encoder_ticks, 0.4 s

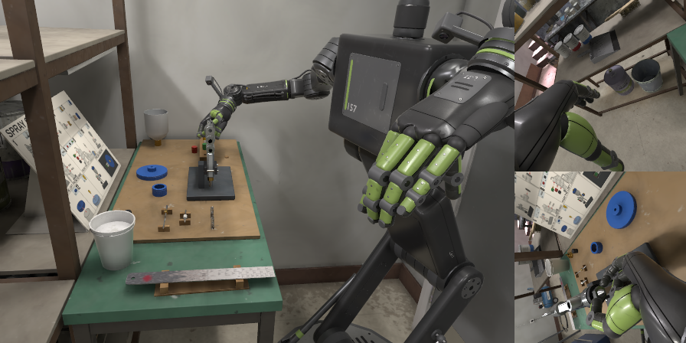R joints 131 124 -136 91 -47 67 -140, 317 -455 174, 27 96 -1, 67 -20 -71, 11, tips 19 29 107, 18 65 108, 6 45 69, -10 42 62, -22 40 56. L joints 53 111 -30 130 98 -67 30, 332 385 352, 0 0 -100, -100 0 0, 96, tips 15 12 123, 21 -106 124, 4 -106 125, -13 -107 122, -28 -104 102. Torso joints 453. Base. Camera 637 653 534, -37 -84 -40, -92 39 4
3540,3458,506,3080,1519,2813,456,11,19,29,107,18,65,108,6,45,69,-10,42,62,-22,40,56,2654,3313,1701,3527,3164,1283,2388,96,15,12,123,21,-106,124,4,-106,125,-13,-107,122,-28,-104,102,453,0,0,2048

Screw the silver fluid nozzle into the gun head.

3541,3457,505,3078,1519,2814,456,6,6,32,107,30,59,108,6,45,69,-10,42,62,-21,41,55,2654,3313,1701,3527,3164,1283,2388,96,15,12,123,21,-106,124,4,-106,125,-13,-107,122,-28,-104,102,453,0,0,2048
